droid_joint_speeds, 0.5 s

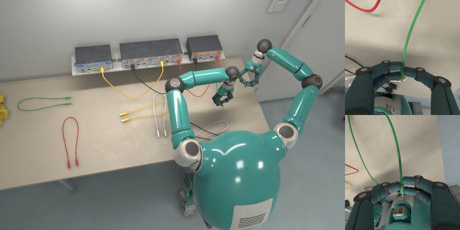R joints 113 75 -68 94 -55 102 -11, 464 -209 159, -36 23 -91, -47 -88 -3, 2, tips 0 -11 131, 12 7 131, -12 9 132. L joints 120 30 -72 94 -77 95 7, 405 -66 84, -17 3 -99, 10 -99 -4, 2, tips 0 11 130, 12 -8 131, -12 -9 132. Torso joints 354. Base. Camera -224 472 1347, 42 -18 -89, -20 -97 10

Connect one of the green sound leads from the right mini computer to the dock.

[0.06, -0.06, -0.12, -0.13, 0.34, -0.30, 0.93, 1.00, 0.000, 0.000, 0.000, 0.000, 0.000, 0.000, 0.000, 0.000, 0.000, 0.11, 0.38, 0.10, 0.12, 0.25, -0.04, 1.01, 1.00, 0.000, -0.004, -0.004, 0.000, 0.004, -0.002, 0.000, 0.004, -0.004, 0.000, 0.000, 0.000, 0.000]
